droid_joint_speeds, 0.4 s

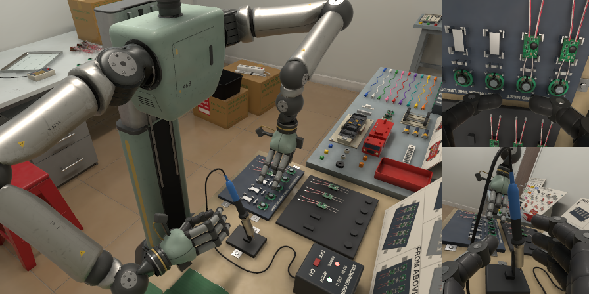R joints 46 86 -108 107 38 62 128, 362 -265 122, 26 96 10, 87 -27 42, 38, tips 0 -29 145, 23 27 146, 0 27 146, -23 27 147. L joints 101 24 -112 124 -66 -3 97, 388 65 53, 1 -6 -100, 2 100 -6, 27, tips 0 23 129, 23 -101 131, 0 -21 131, -23 -99 132. Torso joints 687. Base. Camera 698 -694 711, -48 67 -57, 83 56 -4

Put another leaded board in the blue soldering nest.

[0.01, 0.01, 0.00, 0.02, -0.02, 0.00, -0.01, 0.70, 0.000, 0.000, 0.000, 0.000, 0.000, 0.000, 0.000, 0.000, 0.000, 0.000, 0.000, 0.000, -0.01, -0.28, -0.05, -0.88, 0.03, 0.33, -0.55, 0.79, 0.000, 0.000, 0.000, 0.000, 0.000, 0.000, 0.000, 0.000, 0.000, 0.000, 0.000, 0.000, -0.002, 0.000, 0.000, 0.000]
